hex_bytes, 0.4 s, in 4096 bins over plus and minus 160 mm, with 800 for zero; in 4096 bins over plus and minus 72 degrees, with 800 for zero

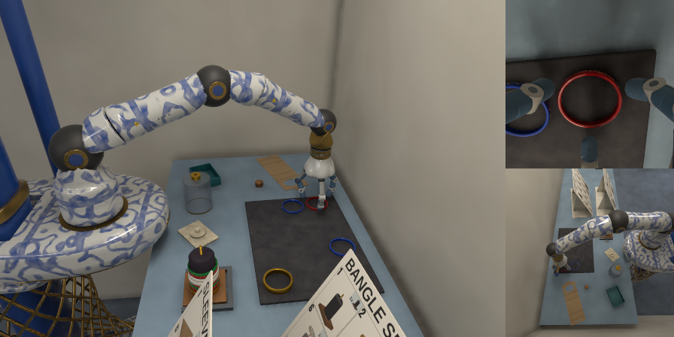R 189 639 925, 1 100 1, 88 -1 -48, 73, tips 0 -45 146, 39 23 146, -38 22 146. Base. Camera 673, -1 50 87, 100 2 0

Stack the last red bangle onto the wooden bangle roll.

80080587080080080079D8008008008128018067F380B806800800800
